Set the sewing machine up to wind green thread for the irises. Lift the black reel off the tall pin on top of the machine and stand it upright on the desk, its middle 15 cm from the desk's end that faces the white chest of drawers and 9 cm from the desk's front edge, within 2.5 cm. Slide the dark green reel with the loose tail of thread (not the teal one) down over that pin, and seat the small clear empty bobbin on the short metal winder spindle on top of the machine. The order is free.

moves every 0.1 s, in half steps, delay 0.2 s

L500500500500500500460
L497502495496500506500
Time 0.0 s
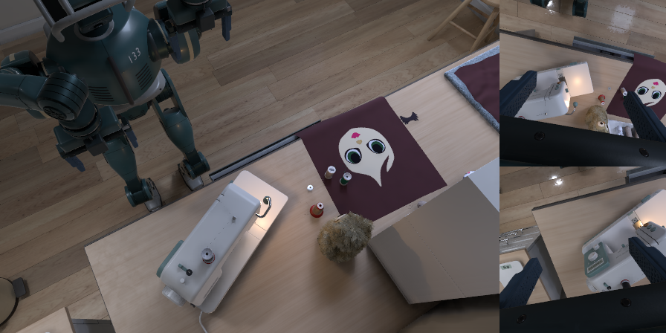C566 R428675333500600500587500549110e356635351 L478655392500600500587500550110e499636455

L496506487492500515500e528520493
L494514474486500531500e545534492
L492520460480500547500e556548497
L487524449478496560500e567566497
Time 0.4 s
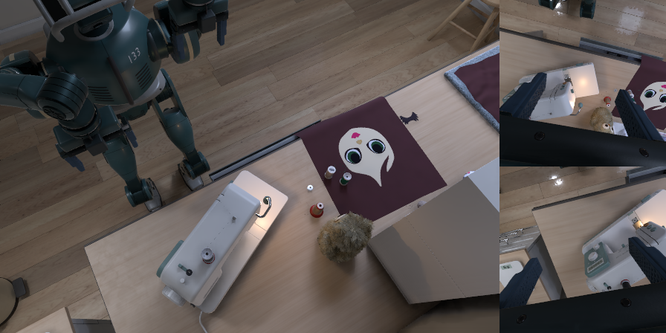C566 R427675333501600500587500549110e356635351 L477655391495600497587506550088e501637455

L484524443476492569500
L484524439476486576500
L486522438480482578500
L489520435486478578500e545576516
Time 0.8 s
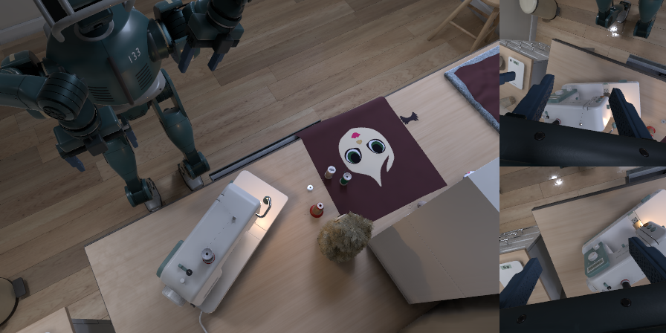C566 R428675333501600500587500549110e356635351 L474661379451585479570553548070e515650454

L492520433491474578500e536570514
L495522429497470577500e530566512
L498524428502466574500
L501528424510460571500
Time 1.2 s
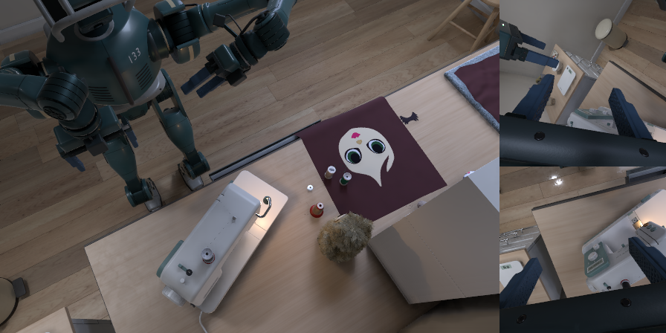C566 R428675333501600500587500549110e356635351 L472665366419544461522584549070e524666456

L504532420514454566500
L508538414520450561500
L510544411527448556500
L512552405534444548500
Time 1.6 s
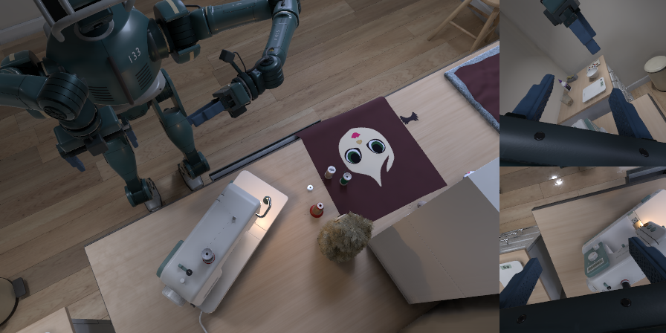C566 R428675333501600500587500549110e356635351 L473672349422507438465577553070e529678457

L512558401540440541500
L512564401542440533500
L512568401548440526500e472434414
L513570403552440521500e450412400
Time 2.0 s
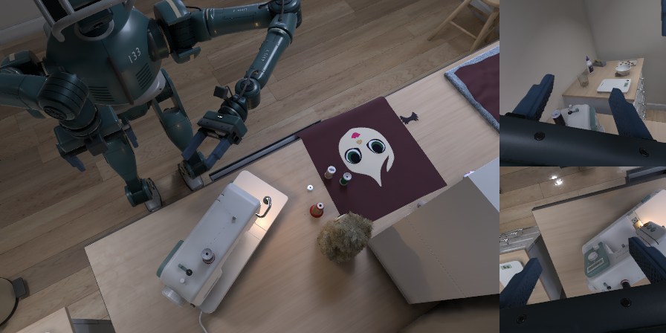C566 R428675333500600500587500549110e356635351 L475681332447502415427549547070e530680449

L514574409557442517500
L513566421553446514500
L512556432549450514500e394408404
L511548444545456516500e414452413
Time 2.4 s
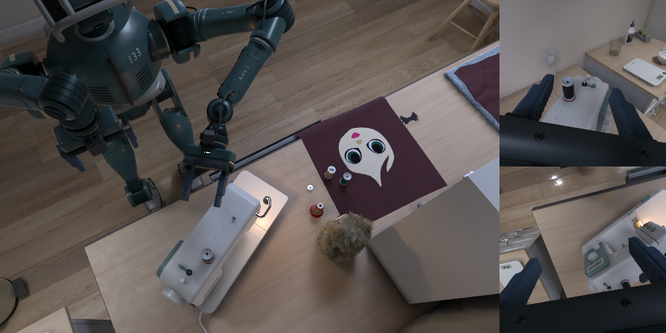C566 R428675333500600500587500549110e356635351 L478697310487534407404519520070e520663429

L508542452544460517500e438492421
L503538461539466517500
L500528473529476515500
L499514485518484509500
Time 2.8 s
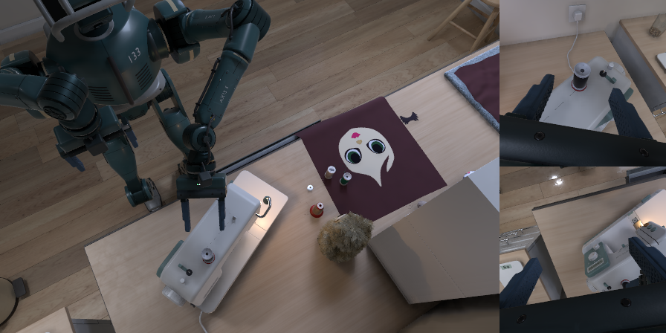C566 R428675333500600500587500549110e356635351 L481707298508562422400505493070e503652411

L499506494509492505500
hold
hold
hold
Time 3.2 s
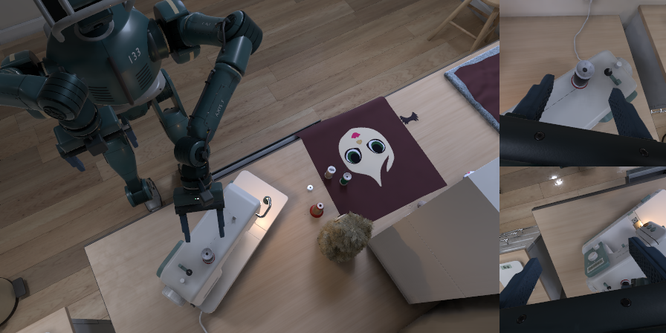C566 R428675333501600500587500549110e356635351 L481710295512571431401500483070e498656403

L502508490500500500476
L505520478
L507536463
L510542455
L508540461
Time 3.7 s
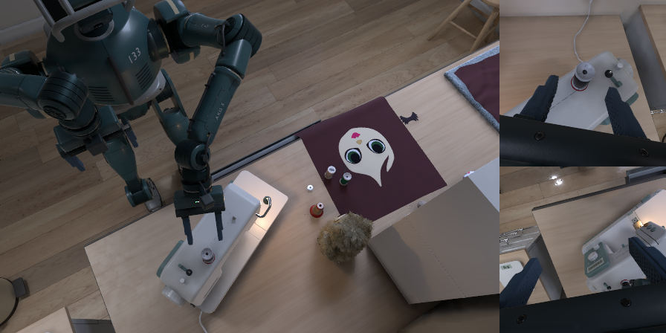C566 R428675333501600500587500549110e356635351 L481712293512571431401500484056e498657401

L507528472e489520477
L504514485
hold
hold
